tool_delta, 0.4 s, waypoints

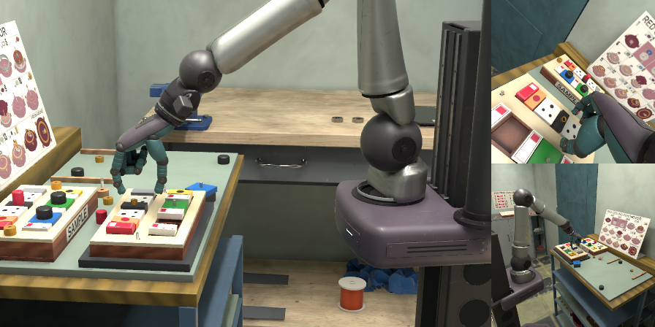R -189 450 1340, 1 100 1, -100 1 -4, 33, tips 16 14 124, 15 80 125, 7 44 74, -10 41 63, -22 40 58. Base. Camera 547, 0 29 96, 100 0 0

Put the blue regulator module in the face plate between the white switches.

R427446494500500443499t500499500i500500500m500500501r500499503l501500502 B500500500
